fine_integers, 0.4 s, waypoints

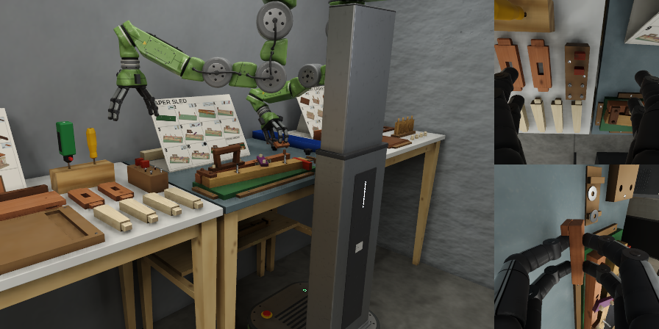R 311 -111 70, -69 6 -72, -72 -1 70, 9, tips 18 -12 146, 18 13 146, -18 13 146, -18 -12 146. L 409 529 243, 0 0 -100, 0 -100 0, 126, tips 18 74 147, 18 -74 147, -18 -74 147, -18 74 147. Base. Camera -790 1138 436, 70 -66 -27, -69 -73 1
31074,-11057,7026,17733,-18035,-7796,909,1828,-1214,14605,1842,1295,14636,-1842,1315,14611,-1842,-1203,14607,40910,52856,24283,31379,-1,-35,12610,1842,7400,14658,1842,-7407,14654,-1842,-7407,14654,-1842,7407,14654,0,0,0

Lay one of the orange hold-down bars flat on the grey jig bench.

29479,-10433,2904,16517,-18454,-8177,0,1827,-154,14114,1842,-376,13824,-1842,-271,13898,-1842,252,14024,40904,52839,24299,31392,-1,-31,12610,1842,7400,14657,1842,-7408,14653,-1842,-7408,14653,-1842,7407,14654,1,6,-2
